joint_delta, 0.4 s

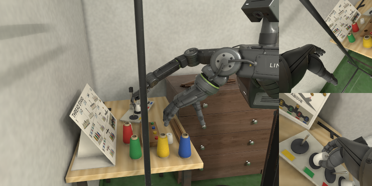R joints 87 31 -112 66 63 -40 56, 688 -213 68, 2 -1 -100, 100 -2 2, 25, tips 12 19 104, 20 56 106, 5 58 106, -8 35 50, -18 34 45. L joints 52 118 -40 127 101 -56 20, 370 422 317, 0 0 -100, -100 0 0, 81, tips 13 10 103, 18 -89 104, 3 -90 105, -11 -90 102, -24 -88 86. Torso joints 680. Base. Camera 358 949 605, 24 -90 -35, -97 -24 -6

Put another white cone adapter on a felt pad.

R488496500491489509507485t500505499i500498500m500496499r500500500l500501500 B500500500
